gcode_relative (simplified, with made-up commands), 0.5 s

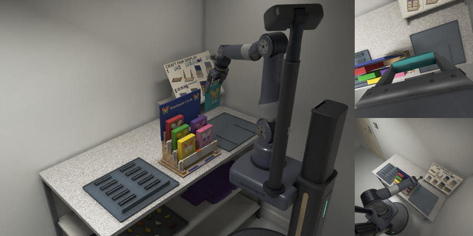R 494 -115 1146, 35 -1 -94, -1 -100 0, 99. Base. Camera -543 1163 1821, 64 -62 -46, -70 -71 -2

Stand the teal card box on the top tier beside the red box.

G91 G1 X-1.1 Y103.7 Z14.4 A0.0 B0.0 C0.0 S90.0
